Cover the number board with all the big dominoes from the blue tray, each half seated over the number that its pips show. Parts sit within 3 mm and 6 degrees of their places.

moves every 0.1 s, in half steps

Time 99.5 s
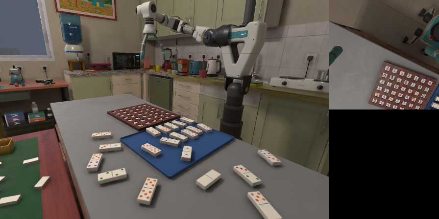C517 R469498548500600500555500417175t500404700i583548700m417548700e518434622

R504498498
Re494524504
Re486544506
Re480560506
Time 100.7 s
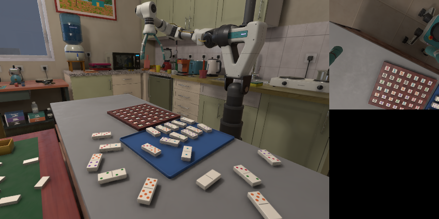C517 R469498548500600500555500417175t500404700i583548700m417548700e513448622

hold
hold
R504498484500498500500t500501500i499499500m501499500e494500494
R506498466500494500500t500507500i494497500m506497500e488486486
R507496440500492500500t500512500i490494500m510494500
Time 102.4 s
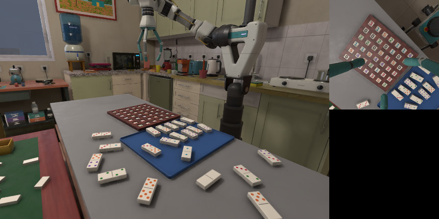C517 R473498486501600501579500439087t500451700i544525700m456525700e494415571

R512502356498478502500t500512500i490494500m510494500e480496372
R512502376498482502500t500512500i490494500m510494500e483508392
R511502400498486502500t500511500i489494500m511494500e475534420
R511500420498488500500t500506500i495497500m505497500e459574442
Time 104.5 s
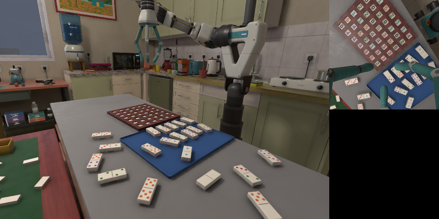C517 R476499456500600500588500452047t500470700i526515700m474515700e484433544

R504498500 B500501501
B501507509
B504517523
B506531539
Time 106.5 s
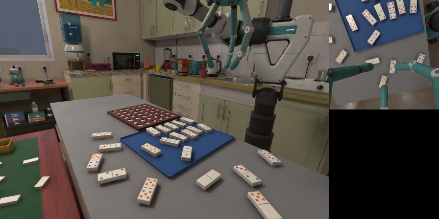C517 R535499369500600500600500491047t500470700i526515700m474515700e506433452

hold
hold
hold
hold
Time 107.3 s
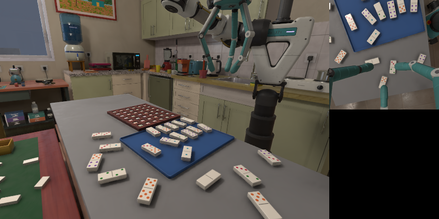C517 R535501368500600500600500491047t500470700i526515700m474515700e506435452

R502558500e496540500
R502562500e498534500
R502560500500500500500e498534500
R504558500e498534500
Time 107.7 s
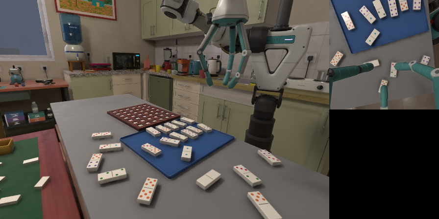C517 R535512368500600500600500491047t500470700i526515700m474515700e506441452

R504552500e498534498
R502550500e498534498
R502552500e498534498
R502556500e498536498
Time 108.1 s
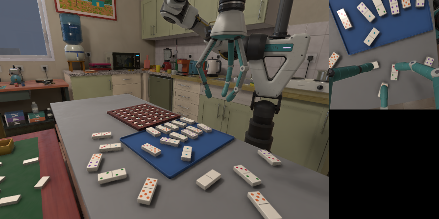C517 R535521368500600500600500491047t500470700i526515700m474515700e506446452

R502560500e496538498
R504556500e496538496
R504554500e496538496
R504556500502500500500e496538496
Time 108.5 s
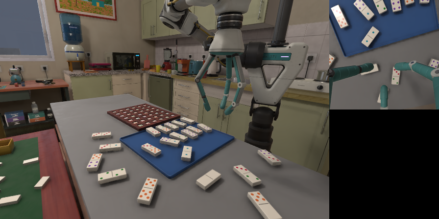C517 R535530368500600500600500492047t500470700i526515700m474515700e505451452

R502560500e494538496
R502552500e494536496
R502548502e494534498
R504550502e494534498
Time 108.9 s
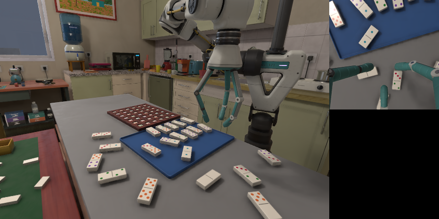C517 R535539368500600501600500492047t500470700i526515700m474515700e505456451

R502554502e494534498
R502552500e494534498
R504548502e492534500
R504540502498500500500e492534500
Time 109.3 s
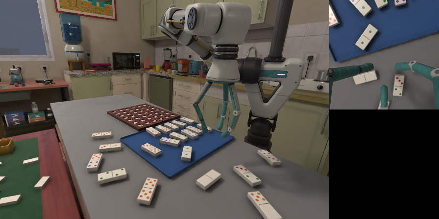C517 R535547368500600501600500492047t500470700i526515700m474515700e505461450

R504530502e492532502
R504516502
R504504504
hold
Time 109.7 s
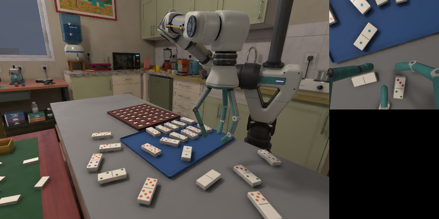C517 R535550368501600500600499491047t500470700i526515700m474515700e504464451

hold
hold
hold
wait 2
R494500506500502502500e488514506
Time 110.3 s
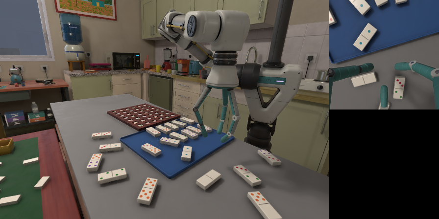C517 R535550368501600500600500492047t500470700i526515700m474515700e504464451

R480502514500504502500e476530512
R464508524500506500500e468534528
R448516535500508500500e464536540
R437532543500510500500e465534550
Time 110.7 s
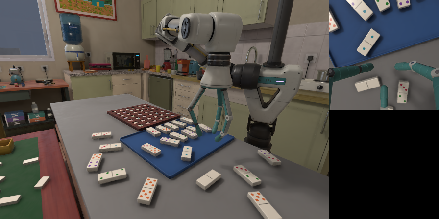C517 R531551371500600500599500489047t500470700i526515700m474515700e500468455

R431546545500512500500e465538550
R440562539500514502500e467540544
R454570531500512502500
R474564518500510502500
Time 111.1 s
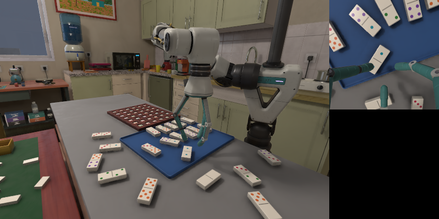C517 R520560377500600500598500482047t500470700i526515700m474515700e495473462

R488552510
R498532504500504500500
hold
R502506500500502500500
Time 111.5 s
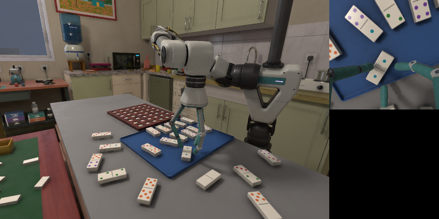C517 R519567379500600500598500480047t500470700i526515700m474515700e494476462

hold
hold
hold
R500508500
R496518502
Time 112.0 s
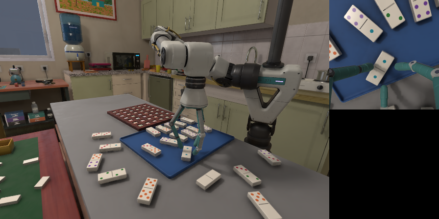C517 R519567378500600500598500479047t500470700i526515700m474515700e494476462

R496524502
R498522502
hold
hold
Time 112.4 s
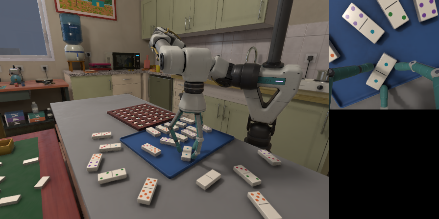C517 R518571379500600500598500479047t500470700i526515700m474515700e493477462

hold
hold
R502500500t500503500i497499500m503498500
Rt500505500i496498500m505497500
R502500500t500505500i496497500
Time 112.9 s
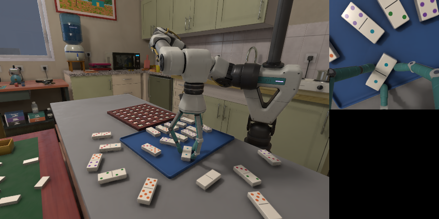C517 R518572379500600500598500479042t500472700i524514700m476514700e493477462

R504500500t500501500i496497500m505497500
Ri496497500m500500499
Ri495497500m499500500
Ri495497500
R502498500i495496499
R502494500i495496500
R502486500t500503499i497497499m503498499
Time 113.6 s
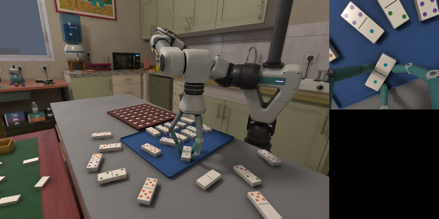C517 R518572378500600500598500479038t500472700i519512700m477514700e493477461

R502470500t500509498i491493497m510494497
R502454506500498500500t500515496i485490494m516490495
R498440528500490500500t500516495i483488493m515490495e496492538
R493434558500482500500t500518495i485486494m510492497e489500568
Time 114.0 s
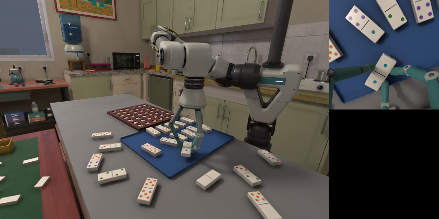C517 R518567379500600500598500480027t500473699i512512698m486511698e494475463

R487442592500474500500t500516496i492486495m506491497e481512602
R481456622500468500500i493485496m506490497e480526626
R480474640500466502500i494484496e482540642
R478484648502464500500e484558650
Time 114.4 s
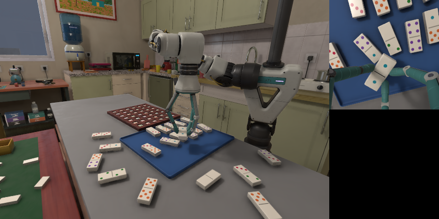C517 R515559395500600499600500496027t500473699i511511698m486511698e491478482

R478492650502464500500i494484496m505489498e490574654
R478494648502464500500e496594648
R478498648502464500500m503489498e504610648
R478498648502464502500
